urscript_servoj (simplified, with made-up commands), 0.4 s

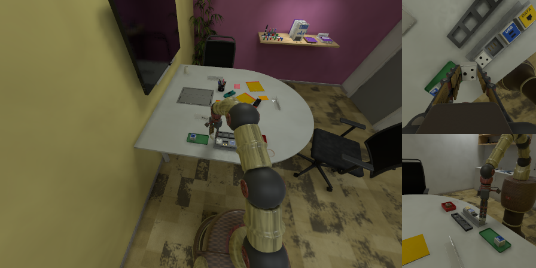R joints -12 44 22 66 0 48 60, 734 155 120, 0 0 -100, -74 -67 0, 44. Torso joints 249. Camera 56 201 984, 61 6 -79, 9 -100 0
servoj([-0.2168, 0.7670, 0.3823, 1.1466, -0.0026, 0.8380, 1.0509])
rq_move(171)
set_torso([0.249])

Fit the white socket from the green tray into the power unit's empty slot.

servoj([-0.1660, 0.7244, 0.4067, 1.1959, -0.0017, 0.8088, 1.3045])
rq_move(192)
